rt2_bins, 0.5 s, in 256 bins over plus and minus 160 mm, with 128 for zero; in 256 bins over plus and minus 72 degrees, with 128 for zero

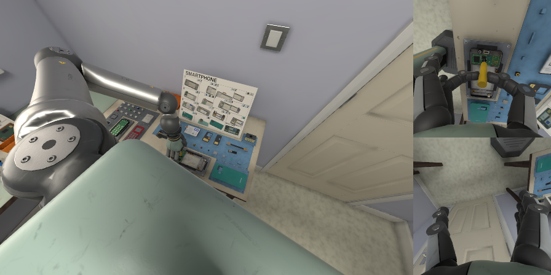R 396 -398 1214, 0 0 -100, 0 100 0, 126, tips 0 -75 145, 23 74 147, 0 74 147, -23 74 147. L 295 327 852, -5 -2 -100, 98 18 -6, 8, tips 0 15 129, 23 -78 145, 0 -10 131, -23 -77 145. Base. Head 33 58. Camera 111 37 1503, 44 29 -85, 55 -84 0

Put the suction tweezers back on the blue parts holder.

0 128 128 128 128 128 128 0 128 128 128 128 128 128 128 128 128 128 128 128 137 130 127 124 147 127 255 128 128 128 128 128 128 128 128 128 128 128 128 128 128 128 128 128
